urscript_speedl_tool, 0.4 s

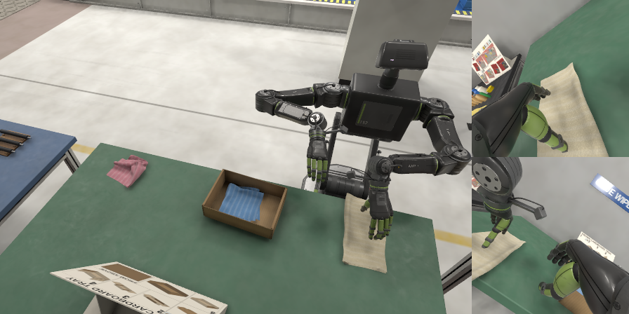R 311 896 728, -1 85 -52, -16 -52 -84, 50, tips 15 14 124, 21 79 125, 4 79 126, -12 80 122, -27 82 109. L 470 974 568, -2 100 -5, 0 5 100, 96, tips 15 12 123, 21 -104 125, 4 -106 125, -13 -107 122, -28 -104 102. Base. Camera 1014, -1 73 68, 100 2 0

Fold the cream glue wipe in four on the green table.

speedl(in_tool([0.021, -0.004, 0.007, -0.07, 0.04, 0.02]), a=5) # right
rq_move(127) # right
set_thumb([0.000, 0.003, 0.000]) # right
set_index([0.000, 0.000, 0.000]) # right
set_middle([0.000, -0.003, 0.000]) # right
set_ring([0.000, -0.003, 0.000]) # right
set_little([-0.002, -0.003, 0.000]) # right
speedl(in_tool([-0.009, 0.009, -0.016, 0.07, 0.07, 0.11]), a=5) # left
rq_move(34) # left
set_thumb([0.000, -0.029, 0.002]) # left
set_index([0.000, 0.032, 0.000]) # left
set_middle([0.000, 0.030, 0.000]) # left
set_ring([0.000, 0.027, 0.000]) # left
set_little([0.000, 0.022, 0.011]) # left
set_base([0.000, 0.000, 0.000])
